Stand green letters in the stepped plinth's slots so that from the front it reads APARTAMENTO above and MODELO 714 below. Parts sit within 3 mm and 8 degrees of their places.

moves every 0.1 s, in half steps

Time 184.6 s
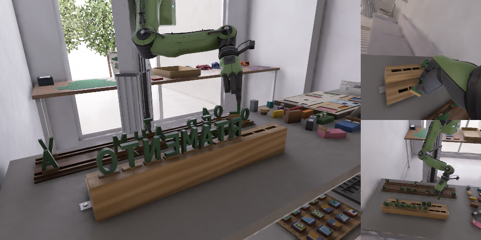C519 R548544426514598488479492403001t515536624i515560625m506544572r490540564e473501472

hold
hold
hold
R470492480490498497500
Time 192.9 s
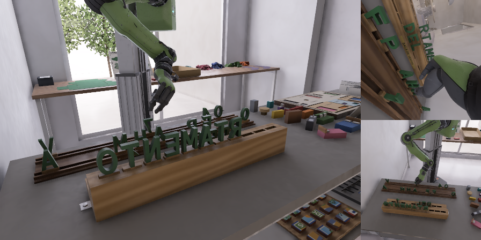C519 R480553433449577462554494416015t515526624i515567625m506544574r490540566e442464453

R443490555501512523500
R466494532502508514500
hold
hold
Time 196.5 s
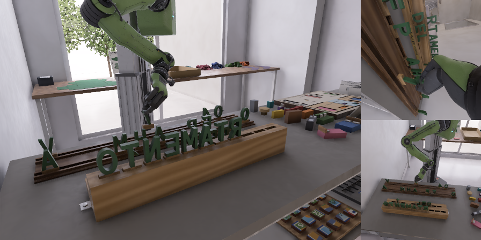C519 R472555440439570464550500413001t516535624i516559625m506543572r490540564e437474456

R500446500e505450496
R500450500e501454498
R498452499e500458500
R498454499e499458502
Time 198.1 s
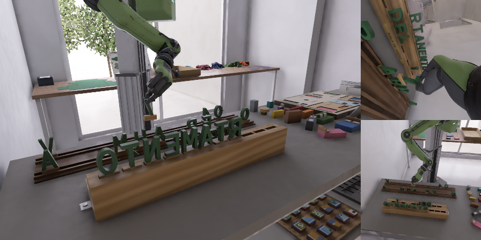C519 R478543421437568462547494412001t516535624i516559625m506543572r490540564e439461457

R520518405497502498500
R516520407
R513524408501498498500
R509528413504498498500
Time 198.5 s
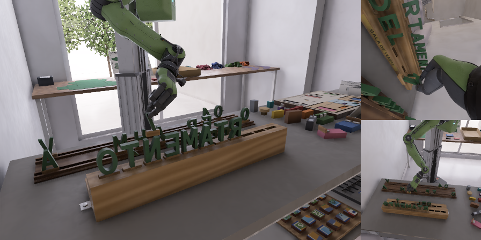C519 R481547403437568463546494411001t516535624i516559625m506543572r490540564e443469459

R506528420506496499500
R503526428506496499500
R502524437506496499500
R499520447504494498500
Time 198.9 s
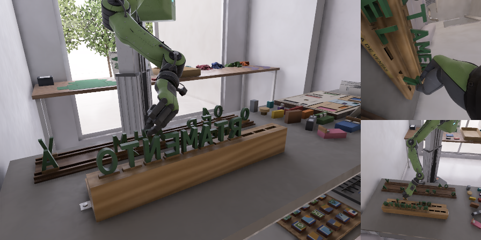C519 R482555386438570465548499412001t516535624i516559625m506543572r490540564e450477461

R500516456504494498500
R499512464
R499508474501496498500
R499504487
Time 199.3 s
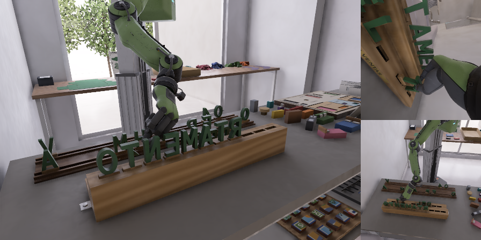C519 R482557379440572465551500414001t516535624i516559625m506543572r490540564e455481462

hold
hold
hold
hold
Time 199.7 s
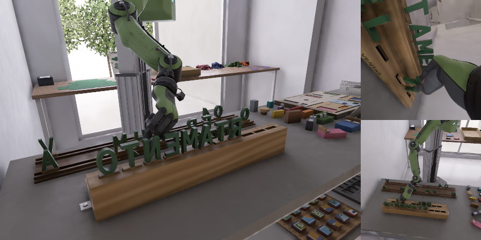C519 R482557379440572465551500414001t516535624i516559625m506543572r490540564e456481462

R500500500500500500500
hold
hold
hold
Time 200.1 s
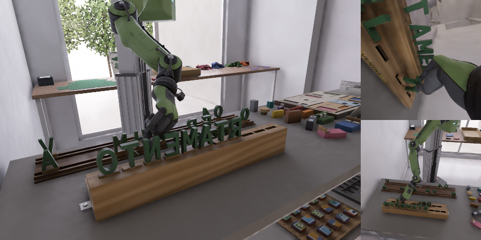C519 R482557378440572465551500414001t516535624i516559625m506543572r490540564e456481462

R500500503500500497500
hold
hold
Rt499501500m500500499
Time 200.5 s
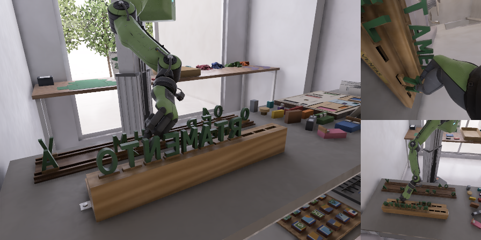C519 R482558379441573465551499414001t516535624i516559625m506543572r490540564e455481462

hold
hold
Rt500502500
hold
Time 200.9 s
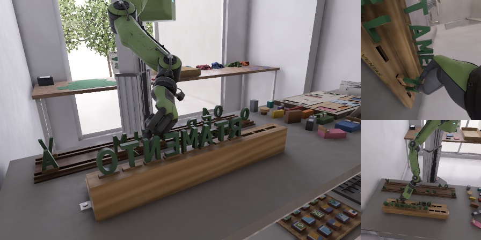C519 R482558379441573465551499414001t515535625i516559625m506543571r490540564e455481462

hold
hold
R502494501
R502484501t501503499e500486500
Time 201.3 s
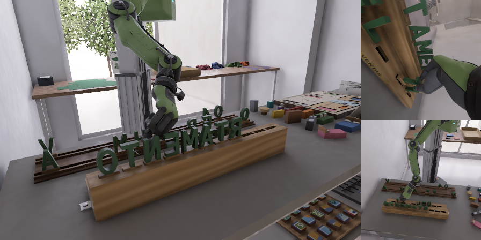C519 R482557379441573464551499414001t515535625i516559625m506543571r490540564e455480461

R500474500e502476501
R499474502e502476501
hold
hold
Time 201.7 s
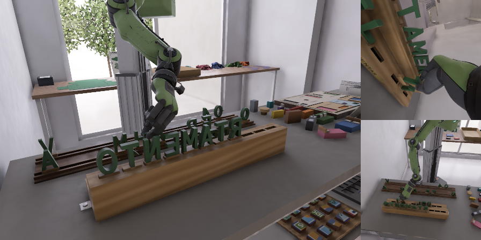C519 R482553379441573465551499414001t515536624i516560625m506543571r490540564e455476462

hold
hold
R500498500
hold
R507506500501502498500
